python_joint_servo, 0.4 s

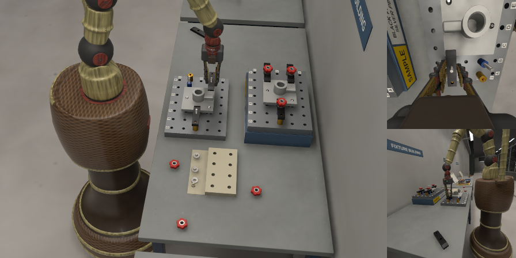R joints -27 14 39 102 0 26 118, 455 220 89, 0 0 -100, -100 1 0, 28. Torso joints 269. Base. Camera 494 -1280 1427, -5 67 -74, 100 8 0
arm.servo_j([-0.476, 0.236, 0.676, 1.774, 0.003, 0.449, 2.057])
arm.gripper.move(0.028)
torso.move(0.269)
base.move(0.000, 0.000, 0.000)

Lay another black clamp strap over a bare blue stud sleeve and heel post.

arm.servo_j([-0.476, 0.240, 0.677, 1.773, 0.006, 0.449, 2.055])
arm.gripper.move(0.039)
